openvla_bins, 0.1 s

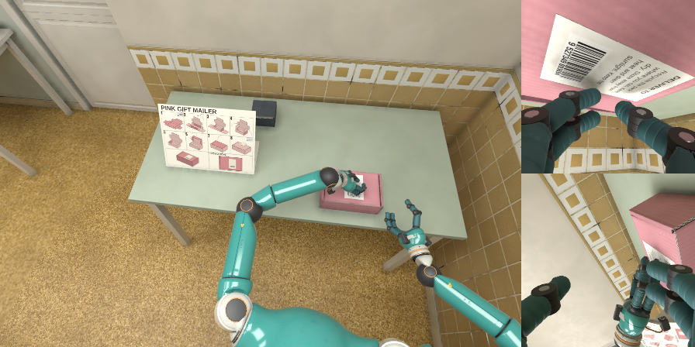R 497 132 1057, -10 -78 62, -39 61 69, 69, tips 0 -44 145, 12 43 147, -12 43 147. L 399 40 1200, 69 11 71, -34 -82 46, 12, tips 0 15 146, 12 -15 148, -12 -14 147. Base. Camera 1174, -3 -51 -86

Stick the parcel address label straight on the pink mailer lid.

128 128 128 128 128 128 142 128 128 128 128 128 128 128 128 128 122 131 127 128 128 128 25 128 128 128 128 128 127 128 128 128 128 128 128
